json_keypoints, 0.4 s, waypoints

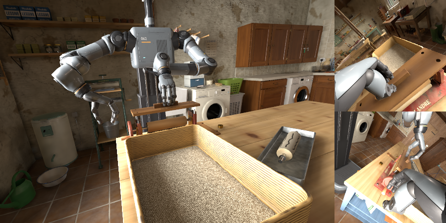R 465 -343 963, 1 1 -100, -2 100 1, 33, tips 17 22 123, 26 71 125, 6 71 124, -15 72 121. L 486 -73 1006, 2 -2 -100, -100 8 -2, 10, tips 17 -33 123, 25 -59 125, 6 -59 124, -13 -57 121. Base. Camera 1149 -296 1163, -91 31 -28, 34 94 -6
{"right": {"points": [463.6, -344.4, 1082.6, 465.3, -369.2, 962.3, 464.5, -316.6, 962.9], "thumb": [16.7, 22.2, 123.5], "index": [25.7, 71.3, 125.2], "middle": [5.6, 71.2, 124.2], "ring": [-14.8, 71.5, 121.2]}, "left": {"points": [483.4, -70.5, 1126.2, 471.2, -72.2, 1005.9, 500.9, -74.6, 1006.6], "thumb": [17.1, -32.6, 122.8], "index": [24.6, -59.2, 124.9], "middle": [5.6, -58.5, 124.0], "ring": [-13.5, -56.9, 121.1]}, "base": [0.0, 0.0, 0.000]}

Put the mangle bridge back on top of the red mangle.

{"right": {"points": [463.3, -344.2, 1082.7, 465.1, -369.4, 962.4, 464.3, -316.1, 963.1], "thumb": [16.8, 22.0, 123.5], "index": [25.4, 71.3, 125.2], "middle": [5.6, 72.3, 125.1], "ring": [-14.9, 71.6, 121.2]}, "left": {"points": [483.0, -70.7, 1122.1, 476.1, -72.5, 1001.9, 496.0, -74.1, 1002.5], "thumb": [21.2, -65.8, 107.8], "index": [22.6, -36.3, 114.8], "middle": [5.6, -50.5, 120.1], "ring": [-13.5, -50.9, 118.8]}}
